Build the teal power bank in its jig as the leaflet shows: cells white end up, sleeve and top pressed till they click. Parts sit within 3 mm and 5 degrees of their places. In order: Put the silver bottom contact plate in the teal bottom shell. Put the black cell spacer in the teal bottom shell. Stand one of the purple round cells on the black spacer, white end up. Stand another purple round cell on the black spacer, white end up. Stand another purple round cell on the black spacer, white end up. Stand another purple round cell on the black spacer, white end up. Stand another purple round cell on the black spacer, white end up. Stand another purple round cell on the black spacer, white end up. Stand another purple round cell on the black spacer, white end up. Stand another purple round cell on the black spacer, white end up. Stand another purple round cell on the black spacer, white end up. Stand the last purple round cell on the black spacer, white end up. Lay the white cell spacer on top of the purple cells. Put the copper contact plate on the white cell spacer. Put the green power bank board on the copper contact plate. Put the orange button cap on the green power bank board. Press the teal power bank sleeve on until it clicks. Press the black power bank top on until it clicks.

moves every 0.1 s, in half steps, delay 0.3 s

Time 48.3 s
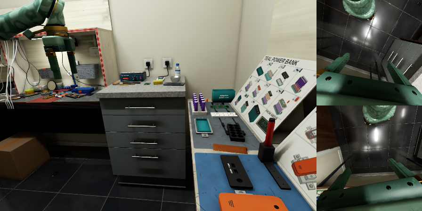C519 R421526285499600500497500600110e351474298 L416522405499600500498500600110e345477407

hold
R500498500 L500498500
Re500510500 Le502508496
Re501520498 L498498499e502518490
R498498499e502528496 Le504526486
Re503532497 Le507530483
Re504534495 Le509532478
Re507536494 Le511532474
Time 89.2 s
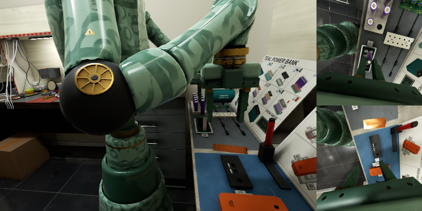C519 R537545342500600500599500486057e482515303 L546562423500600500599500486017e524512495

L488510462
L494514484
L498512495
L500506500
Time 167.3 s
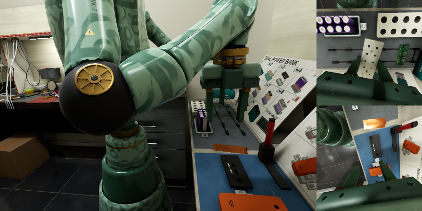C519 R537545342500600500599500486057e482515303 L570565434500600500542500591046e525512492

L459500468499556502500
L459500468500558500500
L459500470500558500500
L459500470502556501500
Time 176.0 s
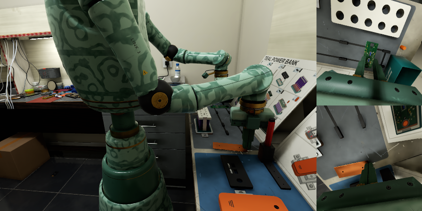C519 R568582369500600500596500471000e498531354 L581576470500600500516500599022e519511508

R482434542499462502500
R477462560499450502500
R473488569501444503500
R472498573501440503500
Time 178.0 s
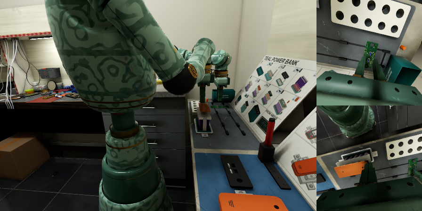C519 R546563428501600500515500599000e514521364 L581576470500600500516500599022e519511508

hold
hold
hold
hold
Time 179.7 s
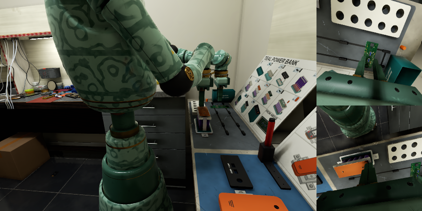C519 R545567427499600499513501599000e512523365 L581576470500600500516500599022e519511508

R500500500500500500513
hold
hold
hold
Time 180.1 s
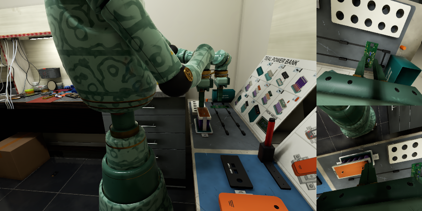C519 R545568427499600499513501599000e511523365 L581576470500600500516500599022e519511508

R498496499
R499480497 L500508500
R499464491500504500500 L500516500
R502464460499522502500 L501514498
R503474425500542500509 L500508500
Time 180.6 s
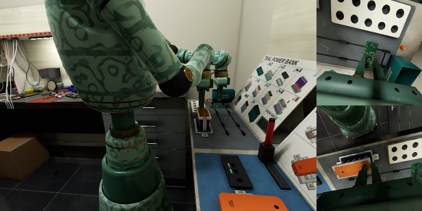C519 R545568427499600499513501599013e512523365 L581576470500600500516500599022e519511508

R503494406500552500500
R502512397500556500520 L498500499
R503520395500558500500
R504524393500560500511
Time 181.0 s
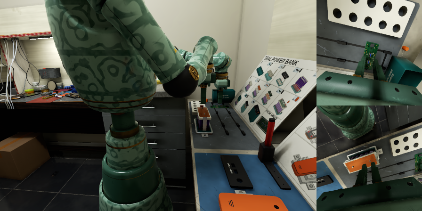C519 R546561419499600500529500596013e514522357 L581579470500600500516500599022e519511506

R504524393500560500500
R502524397497558501511
R502524397497556501500
R505524396498558499510
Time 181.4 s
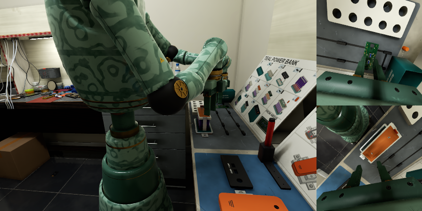C519 R547564396499600501567500574044e503527342 L581579470500600500516500599022e519511506

R504522398498558499500e439514490
R504524393498558499503e442512499
R501524399498556499500e452508500
R502522408498550499500e467506501
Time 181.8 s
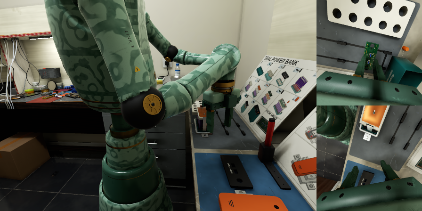C519 R548569374499600501592500538065e490530333 L581579470500600500516500599022e519511506

R502520429498538499500
R502514455498524499500e488506512
R500508478498512499500e495504513
R500502496e500502506
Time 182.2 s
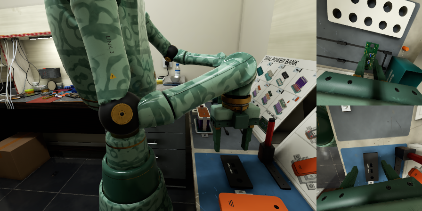C519 R548574351500600501600500497068e480532333 L581579470500600500516500599022e519511506

hold
hold
L500510500
L500522500502500501500
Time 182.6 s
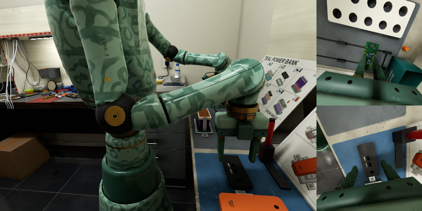C519 R549576345500600500599500486068e478533335 L581579470500600500516500599022e519511506

L500524500
L500516500
L499510502
L500504500501500498478
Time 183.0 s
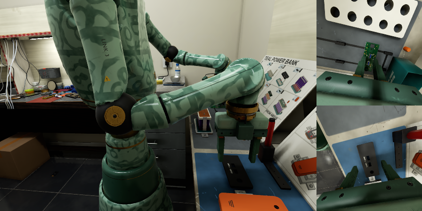C519 R549576345500600500599500486068e478533335 L581582470500600501516499599022e519512505

hold
hold
hold
L500498500
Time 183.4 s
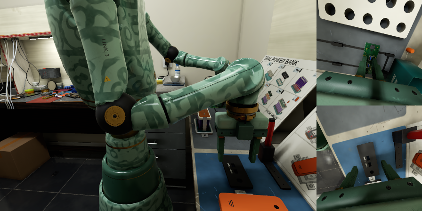C519 R549576345500600500599500486068e478533335 L581585471500600501516499599005e519513504

L498480499
L498458499500502500500
L495432496499506502500
L490416487499512502500
L477420467499526502500
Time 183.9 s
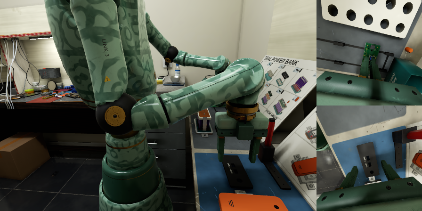C519 R549576345500600500599500486068e478533335 L581582470501600501516499599006e519512505

L464434446500542500500
L454460433502552501500
L450484427501558503500
L449496424499560502500
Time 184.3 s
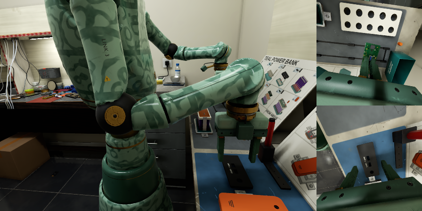C519 R549576345500600500599500486068e478533335 L578565465501600500530499595006e520509510

L451498425499560502500
L451500425499558502500
L451500425499558502500
L450500427499558502500e503516458
